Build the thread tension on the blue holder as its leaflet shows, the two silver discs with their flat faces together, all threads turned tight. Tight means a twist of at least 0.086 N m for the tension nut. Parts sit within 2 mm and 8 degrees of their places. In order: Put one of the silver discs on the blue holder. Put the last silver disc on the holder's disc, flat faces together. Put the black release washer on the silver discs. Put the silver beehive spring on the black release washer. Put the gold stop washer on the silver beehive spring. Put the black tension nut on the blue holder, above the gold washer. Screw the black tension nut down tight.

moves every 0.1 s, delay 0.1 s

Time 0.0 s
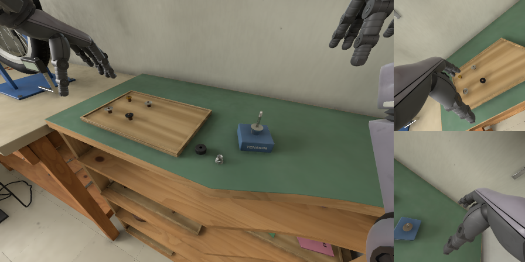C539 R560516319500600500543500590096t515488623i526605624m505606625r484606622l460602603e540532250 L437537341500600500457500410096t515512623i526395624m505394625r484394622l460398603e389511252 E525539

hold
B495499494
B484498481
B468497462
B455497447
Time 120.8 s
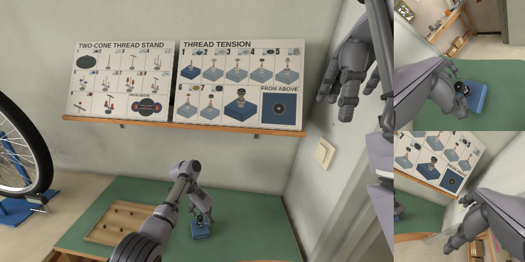C526 R555522318500600500543500590096t515488623i526605624m505606625r484606622l460602603e536538249 L499657363500600500415500552032t515486610i524422610m505456570r488459562l473462557e462607301 E525525

Lt500499499r500501503
hold
hold
L500498500
L500491500
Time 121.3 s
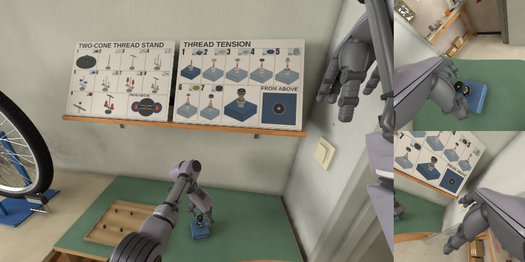C526 R555522318500600500543500590096t515488623i526605624m505606625r484606622l460602603e536538249 L499657363500600500415500552032t515486610i524422611m505457574r489460566l473463559e462607301 E525525

L500483499
L500475499
L500472499499500500500
L500472500
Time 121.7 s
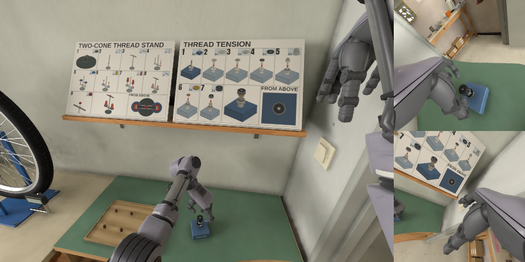C526 R555522318500600500543500590096t515488623i526605624m505606625r484606622l460602603e536538249 L499649363500600501415500552031t515486610i524422611m505457574r489460566l473463559e462607302 E525525

L500476500
L500482500
L500489500
L500495500
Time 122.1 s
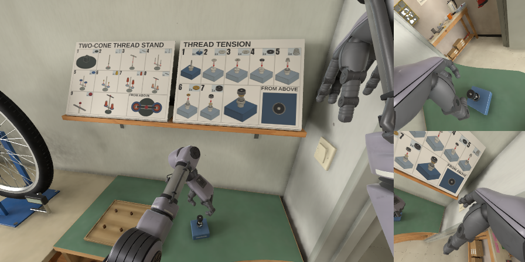C526 R555522318500600500543500590096t515488623i526605624m505606625r484606622l460602603e536538249 L499640363500600500415500552031t515486610i524422611m505457574r489460566l473463559e462604302 E525525

hold
hold
hold
hold
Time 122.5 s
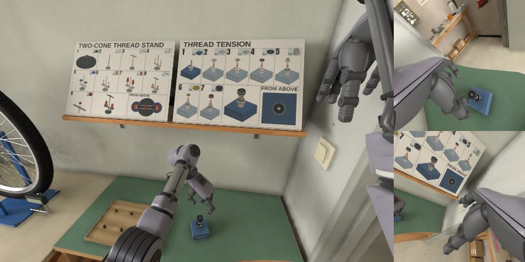C526 R555522318500600500543500590096t515488623i526605624m505606625r484606622l460602603e536538249 L499639363500600500415500552031t515486610i524422611m505457574r489460566l473463559e462603302 E525525

hold
hold
hold
hold
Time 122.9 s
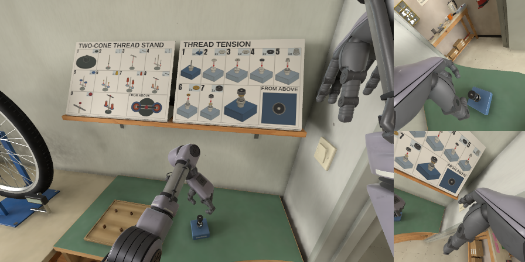C526 R555522318500600500543500590096t515488623i526605624m505606625r484606622l460602603e536538249 L499639363500600500415500552031t515486610i524422611m505457574r489460566l473463559e462603302 E525525

hold
hold
hold
hold
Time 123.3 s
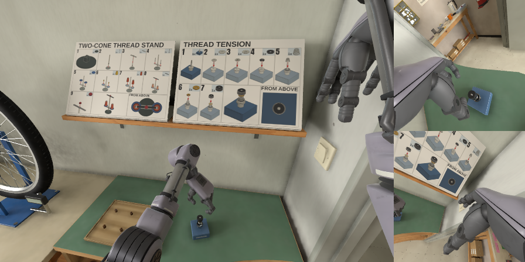C526 R555522318500600500543500590096t515488623i526605624m505606625r484606622l460602603e536538249 L499639363500600500415500552031t515486610i524422611m505457574r489460566l473463559e462603302 E525525

done
